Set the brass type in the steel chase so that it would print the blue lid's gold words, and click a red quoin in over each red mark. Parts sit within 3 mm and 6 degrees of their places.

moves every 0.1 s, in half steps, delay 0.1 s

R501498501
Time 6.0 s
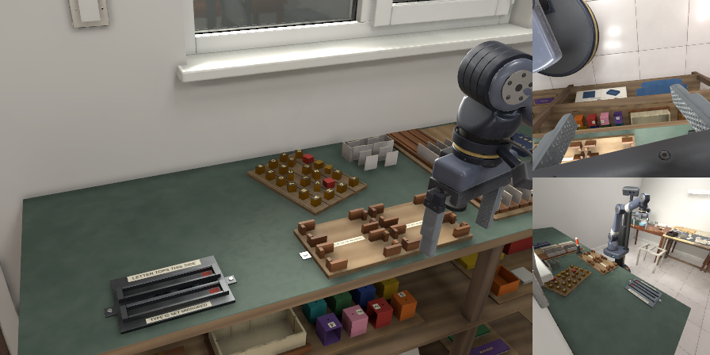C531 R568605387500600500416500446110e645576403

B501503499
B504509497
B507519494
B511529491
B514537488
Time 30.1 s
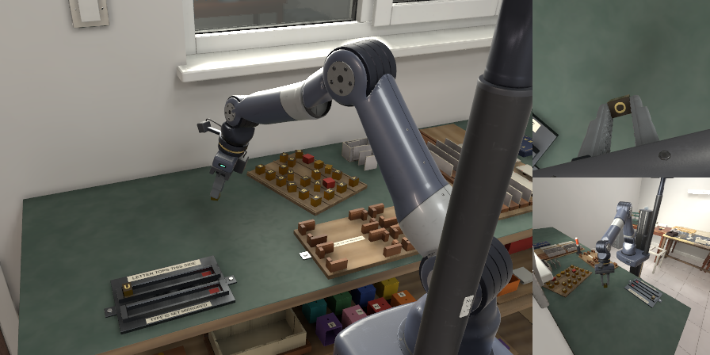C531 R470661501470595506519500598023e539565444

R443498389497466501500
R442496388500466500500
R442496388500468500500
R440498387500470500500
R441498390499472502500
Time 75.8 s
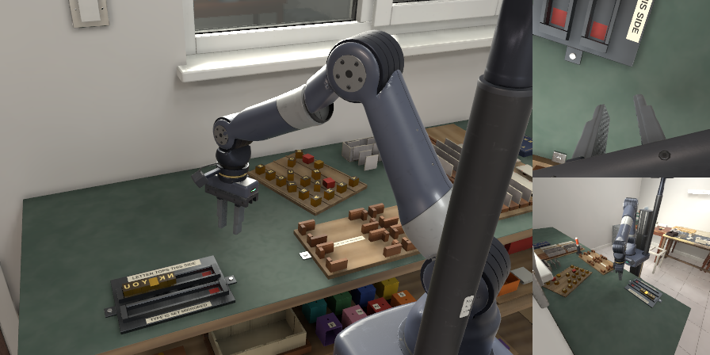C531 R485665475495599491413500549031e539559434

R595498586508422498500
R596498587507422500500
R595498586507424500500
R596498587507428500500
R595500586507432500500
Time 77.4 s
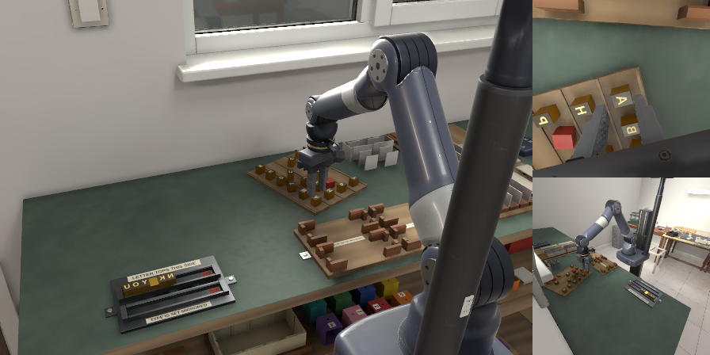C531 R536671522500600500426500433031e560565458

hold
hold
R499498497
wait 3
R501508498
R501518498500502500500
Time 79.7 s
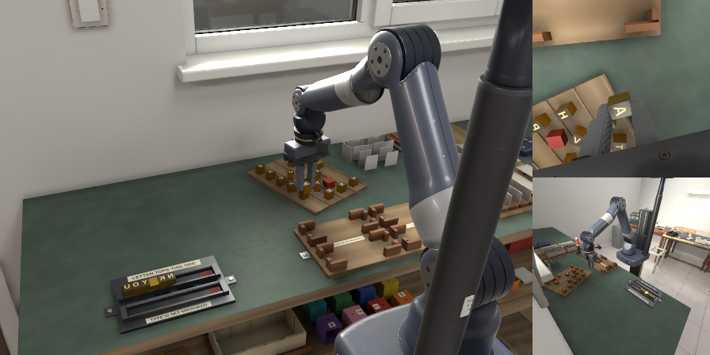C531 R525662512500600500414500449023e558559450

R411498413500564500500
R413498414499570502500
R413498414501574503500
R413500414499576502500
R411498413500578500500
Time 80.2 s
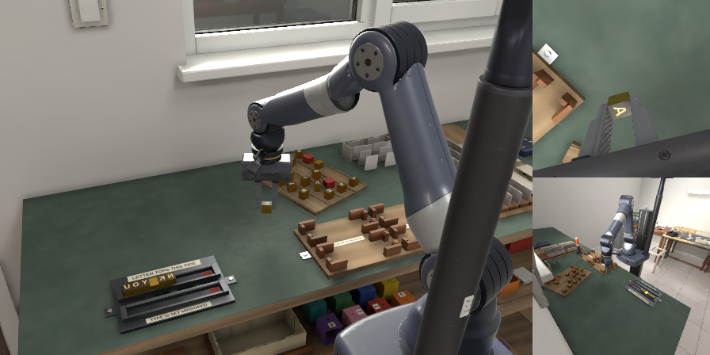C531 R500662488501600501401501511023e548556438

R414498415500578500500
R414498415499576502500
R413500414499574502500
R411498413499570502500
R413500414499560502500
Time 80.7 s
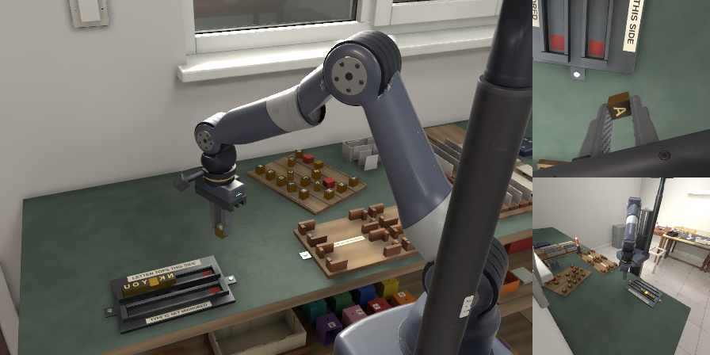C531 R476662465501600500432501573023e537558429

R418506418499552502500
R436522434500538500500
R456536457500522500500
R476538478499512502500
R494530494
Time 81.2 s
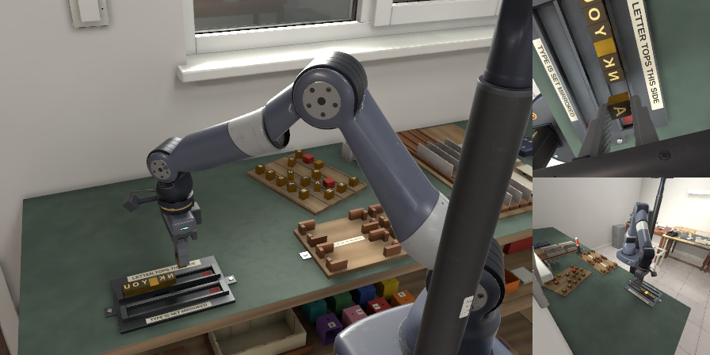C531 R458668448502600500462501592023e525564422

R503514499
R503504499
hold
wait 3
R502496501
R503496502
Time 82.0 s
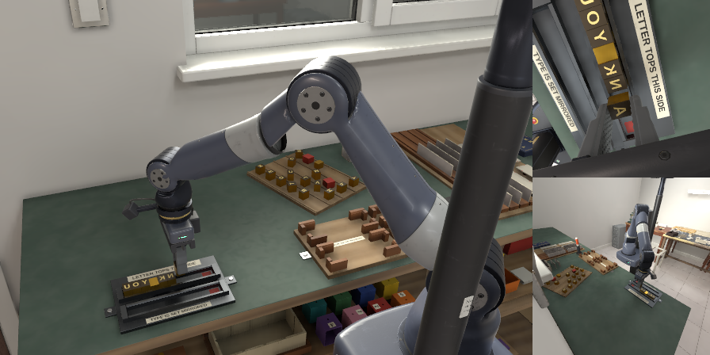C531 R458671447501600499463501593023e523566422

hold
hold
hold
R501510498
R502522497
R504524498
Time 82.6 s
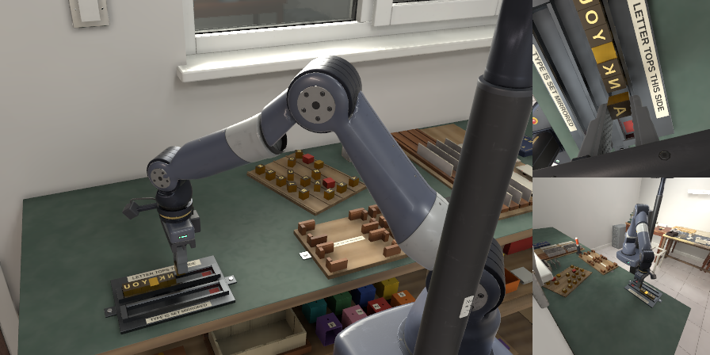C531 R458672448501600499463501593023e523566423

R503520499
R500516500
R498510499
R498504499
R499500497
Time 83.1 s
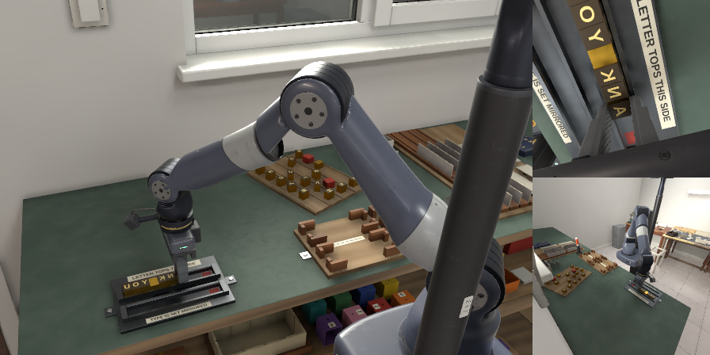C531 R458677447501600499463501593023e520568423

R499498497
R501498498500500500510
R500498500500500500508
hold
R503500499
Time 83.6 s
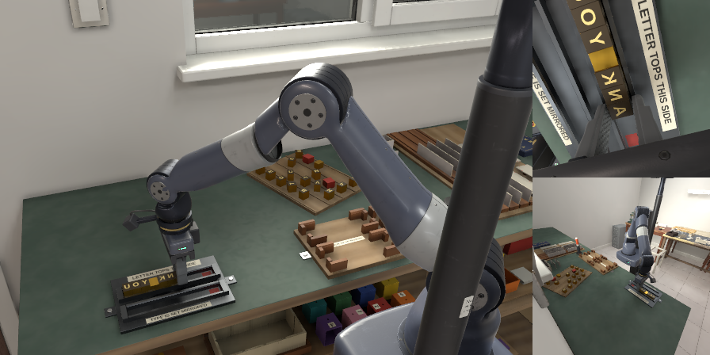C531 R457678447501600499463501593031e520569423

hold
hold
hold
R503482499
R505464503
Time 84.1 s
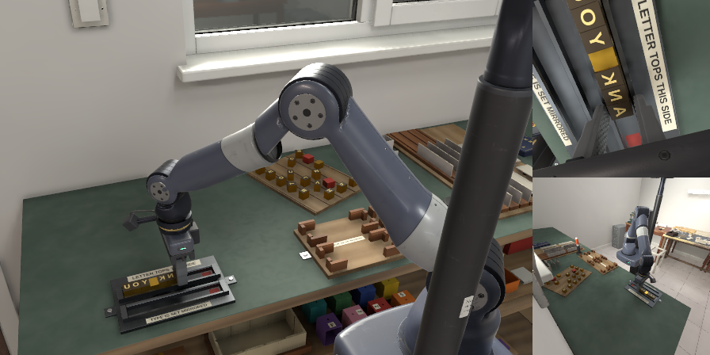C531 R457678447501600499463501593031e520569423

R520446518500504500500
R539440535500508500500
R565458557500516500500
R582482575500526500500
R591494583500532500500
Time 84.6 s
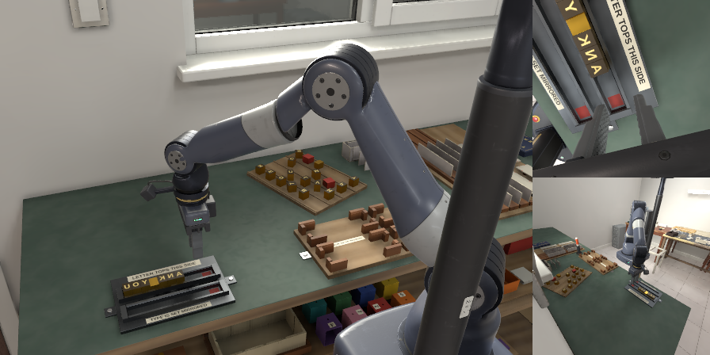C531 R468666457501600499472501596031e529562425

R591498583502534501500
R590498582502538501500
R593498584501542498500
R594498583501542498500
R591498581500542500500
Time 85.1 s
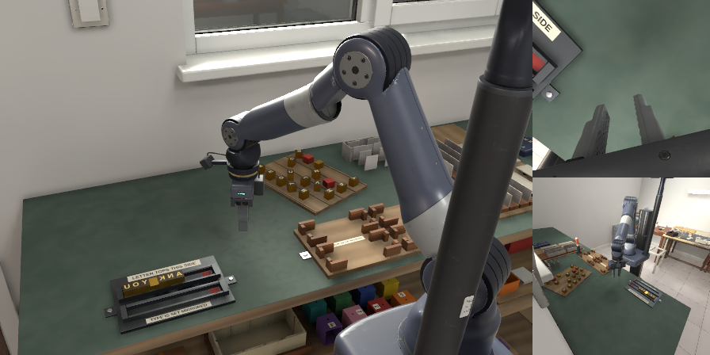C531 R492666480501600499508501600031e542557434

R590498582500544500500
R591500583501544498500
R592500582503542499500
R594498583503540499500
R591498583500540500500
